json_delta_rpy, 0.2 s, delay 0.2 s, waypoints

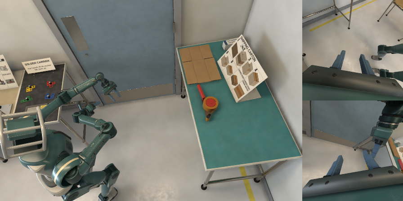R 455 157 84, 81 24 -54, 59 -38 71, 61. L 603 89 70, -3 -66 -75, -100 4 0, 44. Base. Camera 218 -832 1468, 32 42 -85, 67 -74 -11

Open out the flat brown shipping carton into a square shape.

{"right": {"position": {"x": -0.1, "y": -0.2, "z": 0.0}, "rotation": {"roll": 0.3, "pitch": 0.5, "yaw": 0.1}}, "left": {"position": {"x": -0.6, "y": 0.6, "z": 1.2}, "rotation": {"roll": 0.0, "pitch": 0.3, "yaw": 0.4}}, "base": {"forward": 7.1, "left": -1.0, "turn_left": 0.0}}
